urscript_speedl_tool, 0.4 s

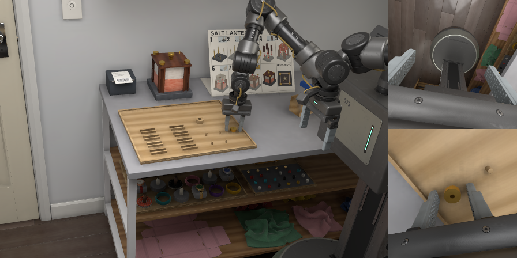R 235 959 1601, 0 100 0, -100 0 -5, 44. L 396 674 1121, 0 100 0, -33 0 94, 110. Base. Camera 982, 4 52 85, 100 -8 0

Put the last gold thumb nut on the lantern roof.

speedl(in_tool([0.000, 0.000, 0.000, 0.00, 0.00, 0.00]), a=5) # right
rq_move(225) # right
speedl(in_tool([0.000, 0.000, 0.000, 0.00, 0.00, 0.00]), a=5) # left
rq_move(0) # left
set_base([0.000, 0.000, 0.000])
